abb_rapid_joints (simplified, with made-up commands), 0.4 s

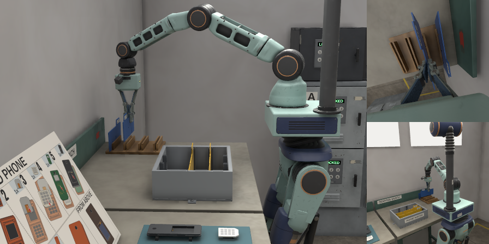R joints 13 57 -9 60 8 64 -110, 645 -199 127, 0 0 -100, 100 -3 0, 2. Torso joints 436. Base. Camera 291 1715 514, 7 -98 -21, -100 -7 -1
MoveAbsJ [13.5,56.6,-9.0,60.1,8.3,64.0,-110.5], v10, fine, tool0;
g_MoveTo 1.7;
Set_torso [436.2];
Set_base [0.0,0.0,0.0];

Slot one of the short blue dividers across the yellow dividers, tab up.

MoveAbsJ [9.7,45.6,-10.5,68.5,8.0,67.0,-101.9], v300, fine, tool0;
g_MoveTo 0.0;
Set_base [-0.2,-0.1,0.0];
